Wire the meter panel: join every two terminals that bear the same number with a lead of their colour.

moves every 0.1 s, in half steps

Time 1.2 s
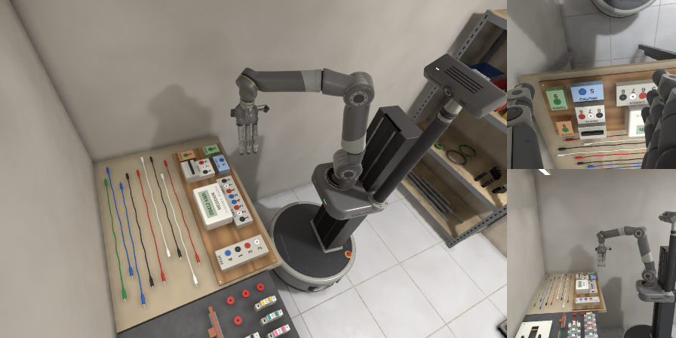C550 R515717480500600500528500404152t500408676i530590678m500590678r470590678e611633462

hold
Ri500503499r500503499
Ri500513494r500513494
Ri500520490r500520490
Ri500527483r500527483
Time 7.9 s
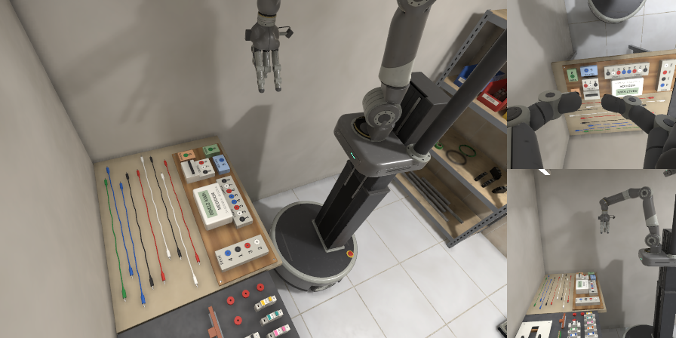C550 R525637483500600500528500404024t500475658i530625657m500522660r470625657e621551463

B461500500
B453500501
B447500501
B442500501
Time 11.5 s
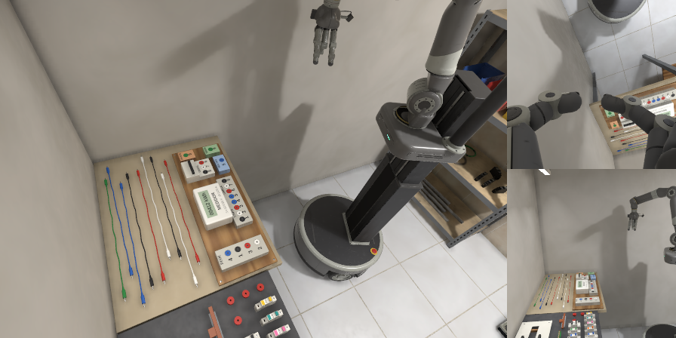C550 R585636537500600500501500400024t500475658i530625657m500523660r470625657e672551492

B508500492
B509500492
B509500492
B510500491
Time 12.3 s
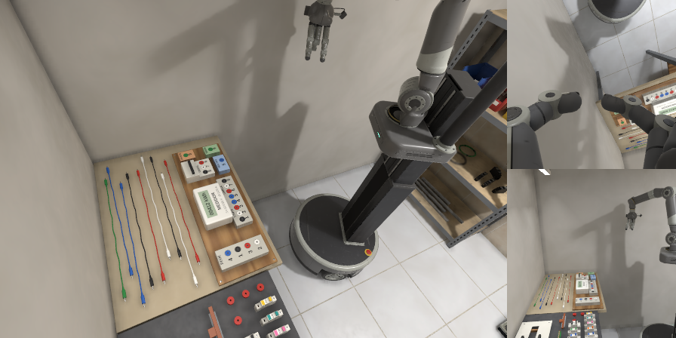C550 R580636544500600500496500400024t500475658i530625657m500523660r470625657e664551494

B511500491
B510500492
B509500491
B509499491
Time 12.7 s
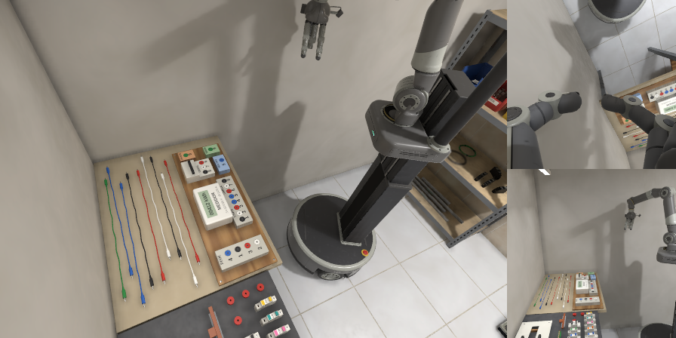C550 R577637547500600500494500400024t500475658i530625657m500523660r470625657e659551496

B509500491
B509500492
B508500493
B507500494
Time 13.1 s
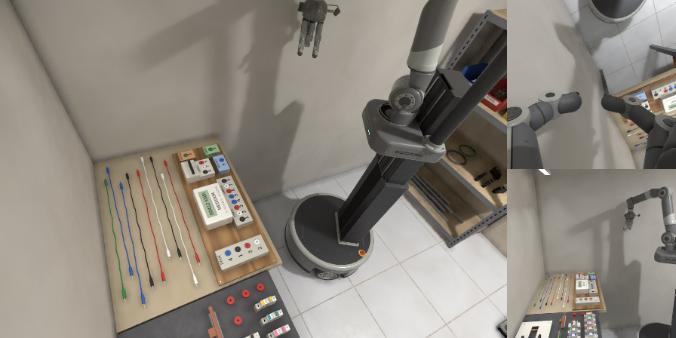C550 R575637551500600500491500400024t500475658i530625657m500523660r470625657e656551497

B506500494
B506500494
B505500496
B504500497
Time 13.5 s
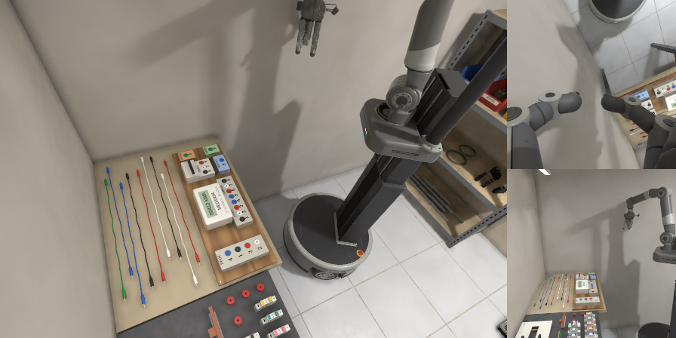C550 R573637553500600500489500401024t500475658i530625657m500523660r470625657e653551497

B503500497
hold
hold
hold
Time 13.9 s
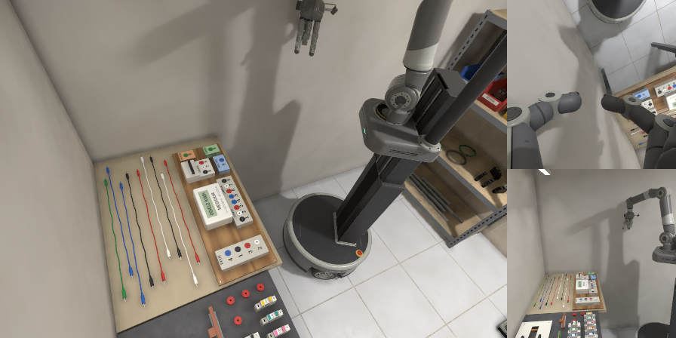C550 R573637553500600500488500401024t500475658i530625657m500523660r470625657e653551498

B501500499
B503500498
B504500497
B504500496
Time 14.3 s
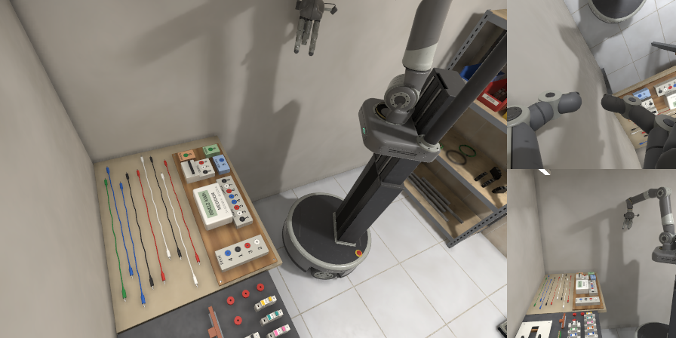C550 R572637554500600500488500401024t500475658i530625657m500523660r470625657e652551498

B504500496
B504500496
B505500495
B505500495
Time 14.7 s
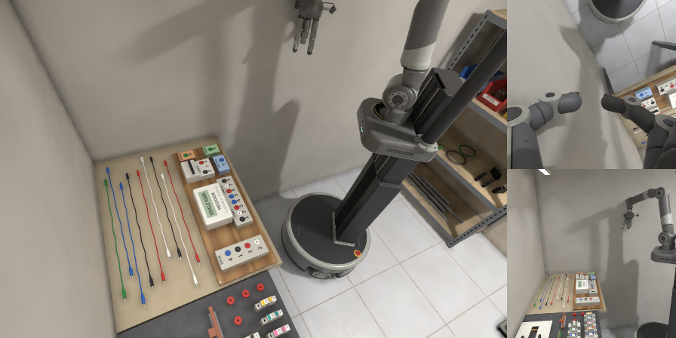C550 R571636555500600500487500401024t500475658i530625657m500523660r470625657e650551499

B504500496
B504500497
B503500497
B502500498
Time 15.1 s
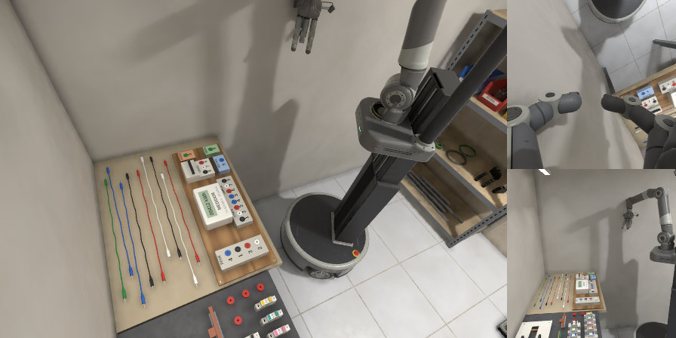C550 R570636557500600500486500401024t500475658i530625657m500523660r470625657e648551499

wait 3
R500500500
hold
Rt500499500
hold
hold
Rt500499501
hold
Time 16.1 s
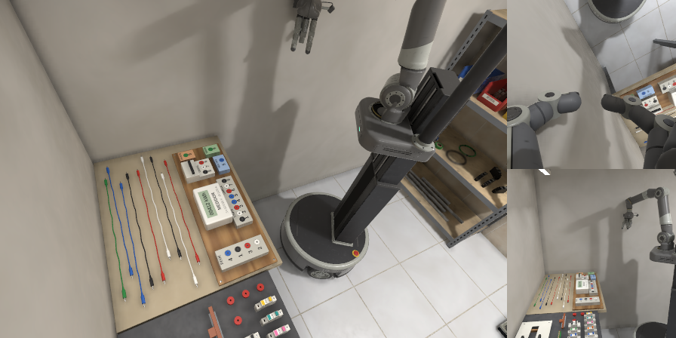C550 R570637557500600500485500401024t500475658i530625657m500523660r470625657e649551499

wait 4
Rt500501500
hold
hold
hold
R493500458
R489500417
R486498399
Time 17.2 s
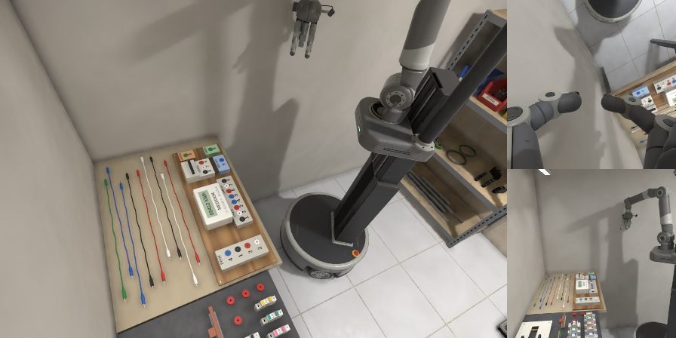C550 R569637549500600500485500401024t500475658i530625657m500523660r470625657e651551496

R486498401
R486500407
R487500415
R493500446
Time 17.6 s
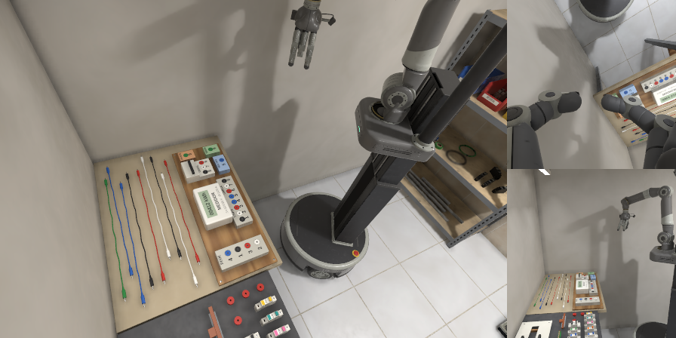C550 R565636526500600501485501401024t500475658i530625657m500523660r470625657e656550492

R499500482
R500500502
hold
hold
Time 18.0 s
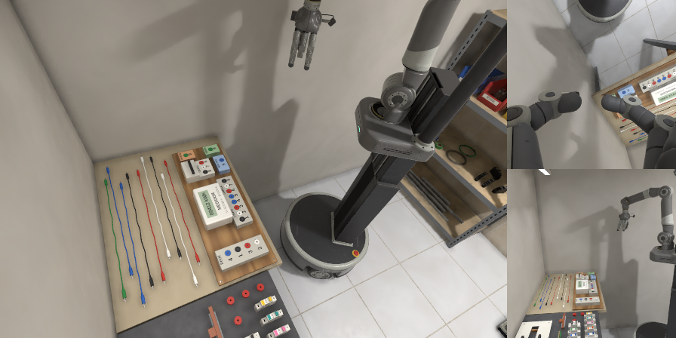C550 R565636525500600500485500401024t500475658i530625657m500523660r470625657e657550491

hold
hold
R500500500
hold
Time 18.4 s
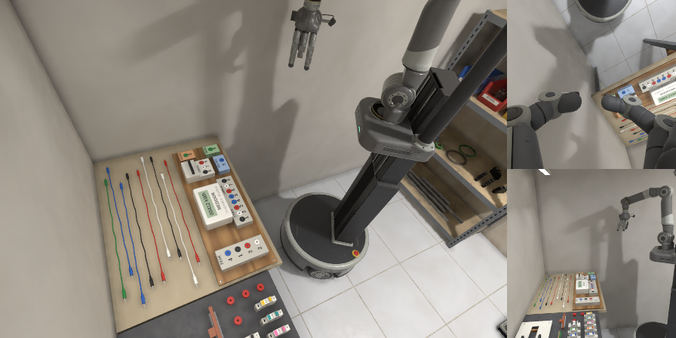C550 R565636525500600500485500401024t500475658i530625657m500523660r470625657e657550491

hold
B504500503
B515500511
B529501522
